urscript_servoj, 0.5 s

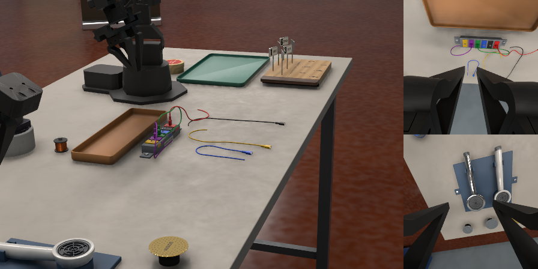R joints 0 -4 99 1 85 0, 395 -469 199, -1 1 -100, 1 100 1, 66. L joints 72 3 98 -24 75 84, 257 127 180, 39 4 -92, -12 99 -1, 18. Camera 1020 -1024 542, -44 83 -35, 89 46 -3
servoj([-0.0021, -0.0664, 1.7319, 0.0093, 1.4898, 0.0068]) # right
rq_move(0) # right
servoj([1.2506, 0.0530, 1.7083, -0.4111, 1.3091, 1.4614]) # left
rq_move(187) # left

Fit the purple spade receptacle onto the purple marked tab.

servoj([1.2499, 0.0482, 1.6838, -0.3949, 1.3384, 1.4494]) # left
